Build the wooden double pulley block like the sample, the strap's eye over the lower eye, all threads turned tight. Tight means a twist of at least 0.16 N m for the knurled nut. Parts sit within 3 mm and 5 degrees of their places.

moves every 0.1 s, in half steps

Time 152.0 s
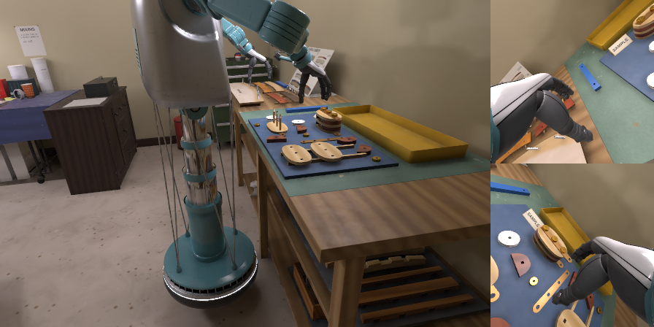C525 R558559519500600500592500540082t515498624i521595626m504597626e521501437 L514556636500600500402500478085t515503625i521404625m504404625e441477676

R584554463500488500500t500504500i500499500m500499499
R591560459500488500500t500509501i500495501m500497500
R591560459500488500500t500499500i500499500m500499500
R582564464500490500500t500497500i500501500
R568566468502492499500
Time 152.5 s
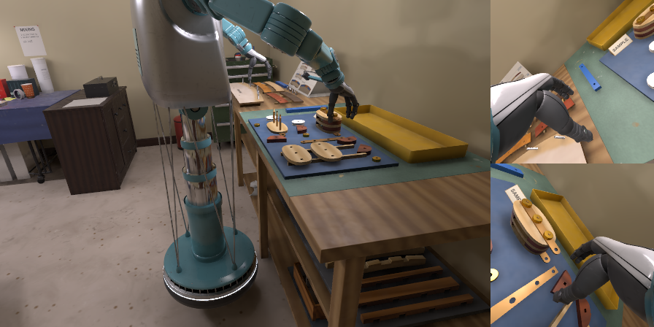C525 R582577508499600500587501550078t515500625i521593626m504594625e523502439 L514556636500600500402500478085t515503625i521404625m504404625e441477676

R544560481500494497500
R521548490
R507530496
R502510499500500500500
hold
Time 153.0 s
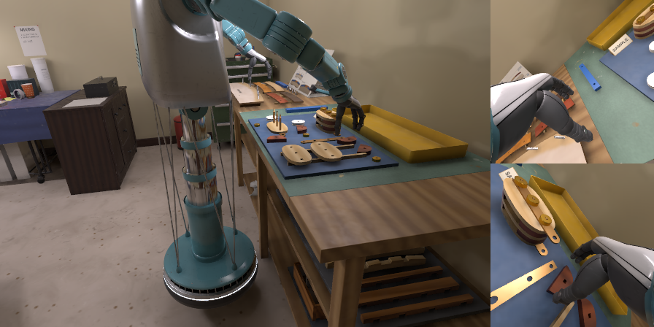C525 R587586506500600500586500552079t515500625i521594626m504594625e524506443 L514556636500600500402500478085t515503625i521404625m504404625e441477676

hold
R500500500
hold
R500510500
R498526501
R497538500
R500540500
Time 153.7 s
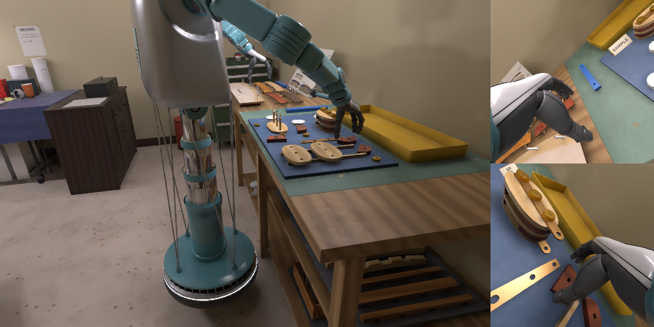C525 R586590506500600500586500552079t515500625i521594626m504594625e524509445 L514556636500600500402500478085t515503625i521404625m504404625e441477676

R500530500
R500514500
hold
hold
Rt500502500i500499500m500497500
Rt500507500i500493500m500492500
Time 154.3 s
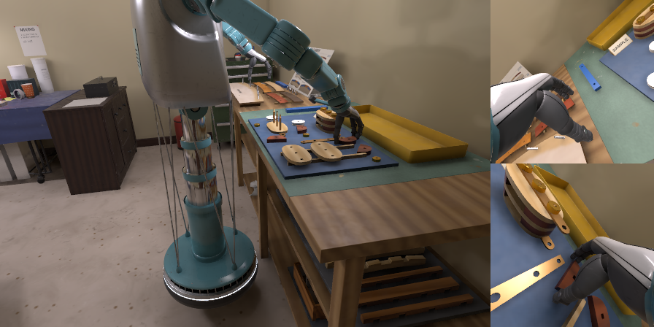C525 R586594506500600500586500552079t515500625i521594626m504594625e524511446 L514556636500600500402500478085t515503625i521404625m504404625e441477676

Rt500511500i500490500m500488500
Rt500510500i500490500m500488500
Rt500498500i500490500m500500499
Rt500501500i500502500m500499500
Rt500506500i500502500m500498499
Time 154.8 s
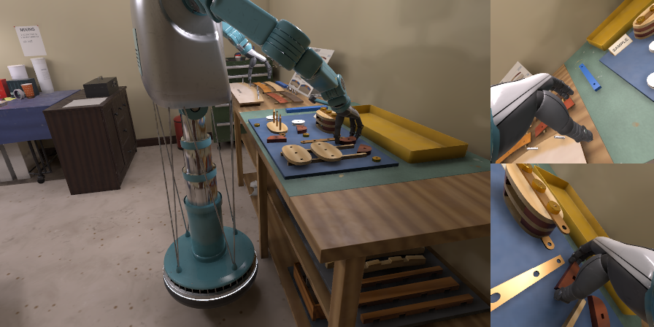C525 R586594506500600500586500552064t515504625i521581626m504587625e524511446 L514556636500600500402500478085t515503625i521404625m504404625e441477676

Rt500511500i500500499m500496500
R500496500t500511500
R500476500t500511500i500495500m500493500
R498452501m501491499e506468482
R497432503i500497500m501490499e503462476
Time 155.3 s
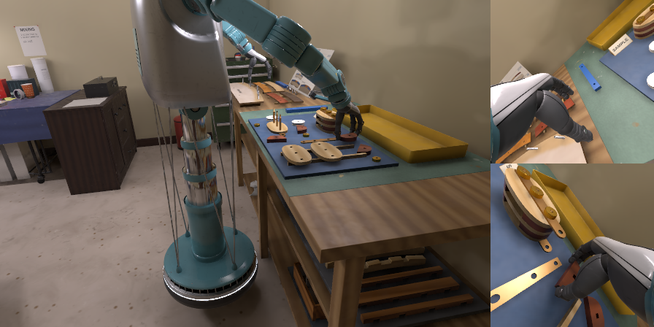C525 R586591506500600500586500552060t516509625i521581625m504588626e524508444 L514556636500600500402500478085t515503625i521404625m504404625e441477676

R490424506t499510499e499464474
R472426519500504500500e495474478
R454436532500506500500e494482484
R434458546500508500500
R421480555500510500500
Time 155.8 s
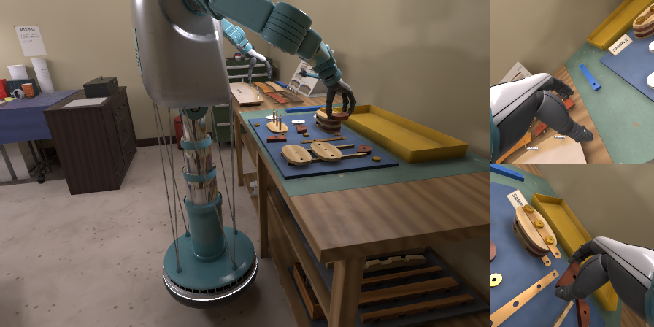C525 R579573511501600500587500549059t515509624i521579625m504588626e523502439 L514556636500600500402500478085t515503625i521404625m504404625e441477676

R412494560500512500500
R410500561498512501500
R410502561500512503500
R410502561501510502500
R412500560500510500500e502552551
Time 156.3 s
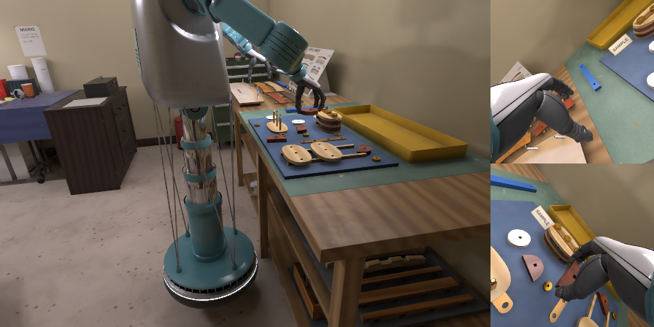C525 R555571527500600500592500539059t515509624i521579625m504588626e522513446 L514556636500600500402500478085t515503625i521404625m504404625e441477676

R413500558500510500500e502552561
R419502556498510501500
R425506551498510501500
R440508541500508500500
R455512531500506500500
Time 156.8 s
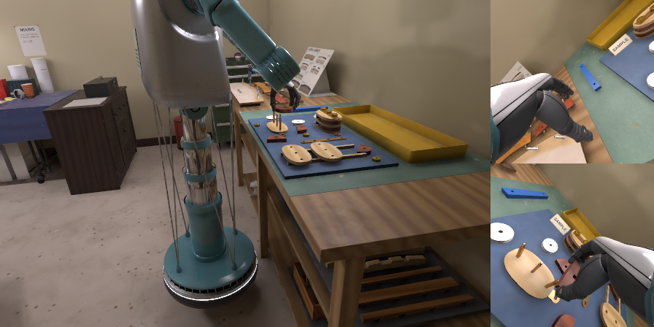C525 R532572543500600500595500530059t515509624i521579625m504588626e520527462 L514556636500600500402500478085t515503625i521404625m504404625e441477675

R476508515
hold
hold
hold
R502510499497496500500
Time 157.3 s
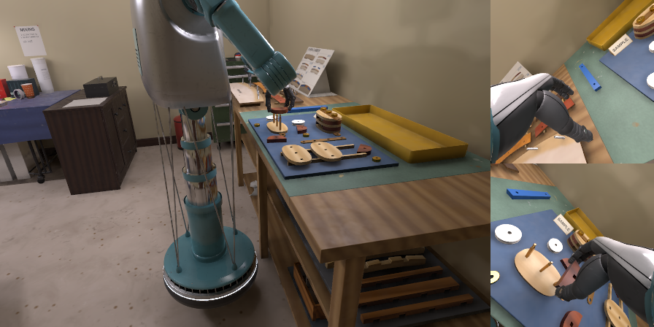C525 R529573545500600500596500529059t515509624i521579625m504588626e519530465 L514556636500600500402500478085t515503625i521404625m504404625e441477675

R502518499496494498500
R499522498
R499524498
R500530500
R500536500e496502498
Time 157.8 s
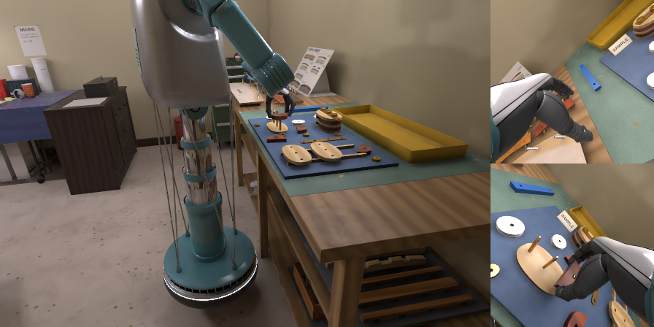C525 R529580544501600498595500531059t515509624i521579625m504588626e517530465 L514556636500600500402500478085t515503625i521404625m504404625e441477676

R500546500
R500552500
R500548500
R500534500
R500518500
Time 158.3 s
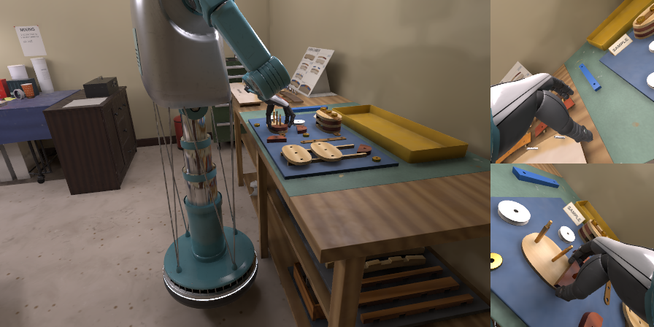C525 R529592544501600498595500531059t515509624i521579625m504588626e515532465 L514556636500600500402500478085t515503625i521404625m504404625e441477675

R500506500
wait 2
Rt500505500m500495499 Lt500495500i500505500m500505500
Rt500499500m500499500 Lt500490500i500510500m500510500
Ri500501500m500501500 Lt500492501i500506501m500503500
Rt500499500i500502500m500502500 Lt500501500i500501500m500501500
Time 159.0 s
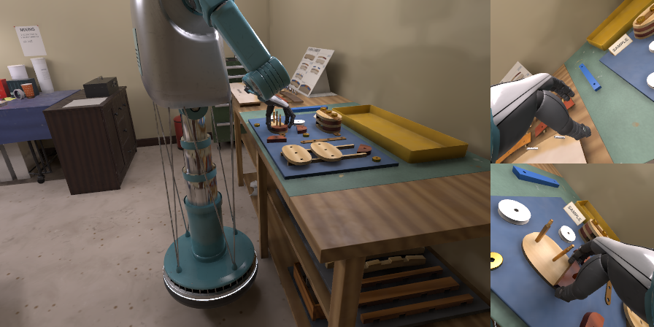C525 R529592544501600498595500531061t515507624i521579625m504589626e515533465 L514556636500600500402500478069t515495625i521411626m505411625e441477675

Rt500498500i500503500m500502500 Lt500498500i500502500m500503500
Rt500497500i500504500m500503500 Lt500500499i500502499
Rt500492500i500513500m500508500 Li500503500
Ri500513500m500507500 Lt500498500
Ri500509500m500503500 Lt500487500i500509500m500505499
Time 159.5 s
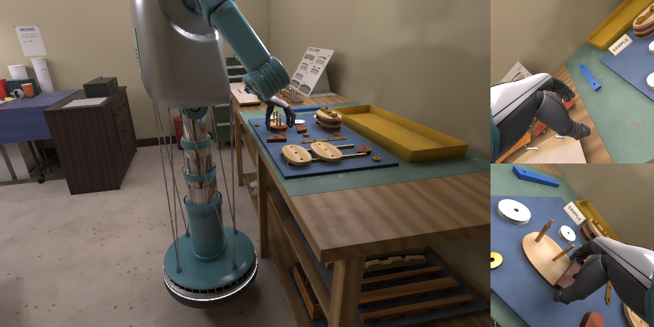C525 R529592544501600498595500531078t515501624i521591625m504596626e515533465 L514556636500600500402500478067t515495624i521413626m505413626e441477675

Rm501498500 Lt500498500i500501500m499500500
R500486500 L502506487500502500500t500493500i500504500m500502500
R500462500 L508514467500508500500t500505500i500496500m500498501
R499440496500484500500e524474482 L515526440500514500500i500497500m500499500
R498428489500456500500e538448455 L519536415500520500500
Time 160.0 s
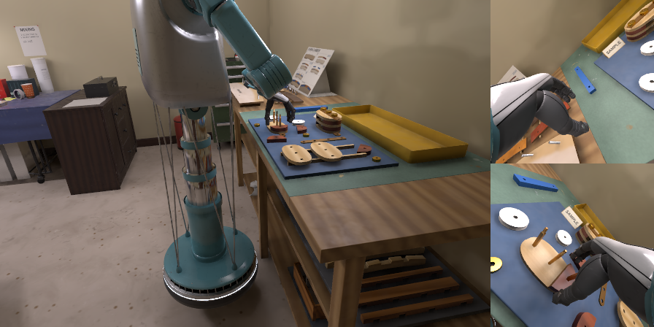C525 R529585544501600498594499535080t515499624i521594625m504594626e517530463 L516559629500600500401500484061t515491625i521415626m504414626e447479674

R498434483500434500500e539426432 L524544398500522500500
R497452479501418502500 L525548391500524500500
R495470475500410503500 L524548390500526500500e589544447
R495480475500408503500 L524548390500526500500e584542441
R496488477500410503500 L523548401500522500500e570544440
